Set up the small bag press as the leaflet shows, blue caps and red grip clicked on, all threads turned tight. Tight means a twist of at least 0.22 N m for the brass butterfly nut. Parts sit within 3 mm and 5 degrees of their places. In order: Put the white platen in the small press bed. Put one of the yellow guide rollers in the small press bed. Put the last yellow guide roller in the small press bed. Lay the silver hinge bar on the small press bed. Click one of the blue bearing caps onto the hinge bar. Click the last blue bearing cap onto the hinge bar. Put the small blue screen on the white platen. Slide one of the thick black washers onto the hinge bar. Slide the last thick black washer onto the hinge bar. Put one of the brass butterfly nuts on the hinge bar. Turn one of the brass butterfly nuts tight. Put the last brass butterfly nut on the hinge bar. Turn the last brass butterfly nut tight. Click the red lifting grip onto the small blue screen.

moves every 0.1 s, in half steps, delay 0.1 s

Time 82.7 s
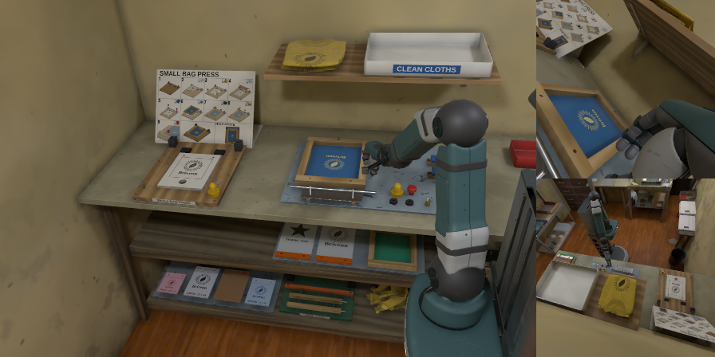C535 R565719570495594535485465592030t515524624i521569626m504570626e586622460

B460500500
B466500500
B474500500
B481500500
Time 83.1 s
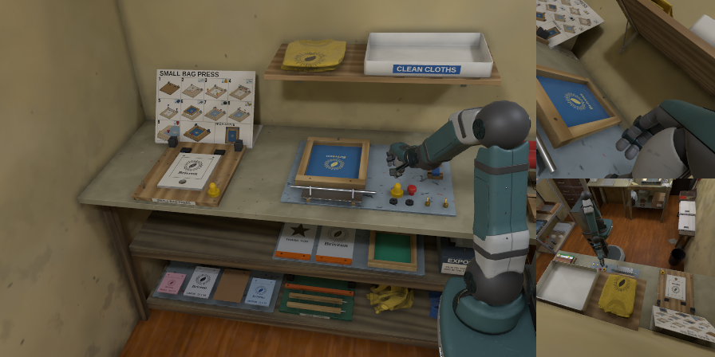C535 R582719566495594535485465592030t515524624i521569626m504570626e603622456

B489500500
hold
hold
hold
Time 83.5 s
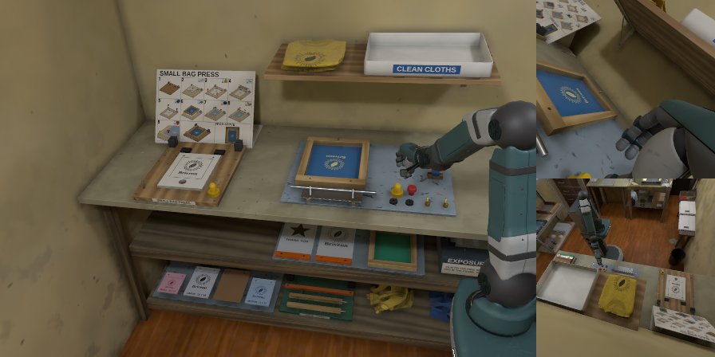C535 R588719565495594535485465592030t515524624i521569626m504570626e608622455

hold
R499522511496500500500t500498500i500502500m500502500
R494542520492500498500
R493554526489500499500t500498500i500502500
